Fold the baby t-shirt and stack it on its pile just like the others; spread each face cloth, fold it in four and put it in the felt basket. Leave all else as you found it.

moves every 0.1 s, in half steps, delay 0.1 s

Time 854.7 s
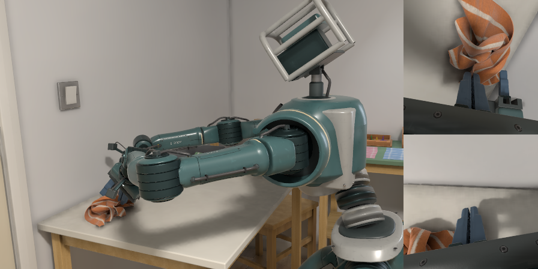C511 R412611569433574496509514599002e523563583 L436605540467574559433438541002e478557436

hold
R507490502496506498500 L500494497499500498500
R514480507492512496500 L501486492497498497500
R519476510490514495500 L501482492495498497500
R519476510489514496500 L502482493495498497500
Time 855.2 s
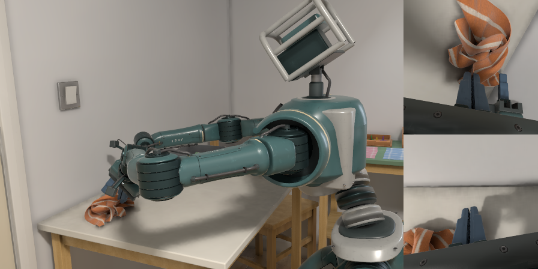C511 R414608570434575497515518597002e524562587 L437603538468575557432439542002e478556435

R519474510488516495500 L502480493495498497500
R522472510486516493500 L502476493495496497500
R523470509486516493500 L503476495495496497500
R523470512488518495500 L505476496495498497500
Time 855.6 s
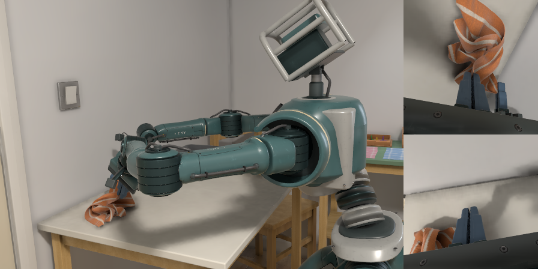C511 R419602572437577497527526593002e525558595 L437599537468578554430443543002e478554436

R523468512486518493500 L505476496493498495500
R526466512486518493500 L502474496493498495500
R527466514486518493500 L502472496493496495500
R529466515486520493500 L503470497493496495500
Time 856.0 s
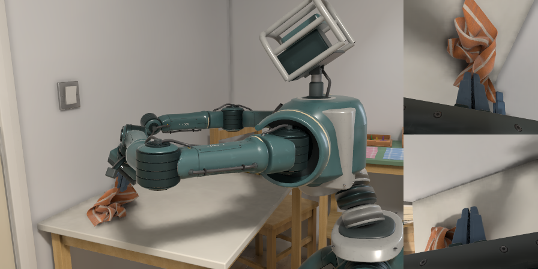C511 R424595574440580498541533585002e528554601 L438593536470582549428447544002e478551437

R529464515484520493500 L503468497492496496500
R529464515484520493500 L506468498492498496500
R529462515486522493500 L506468498495496497500
R531460515488526495500 L504466499495496497500
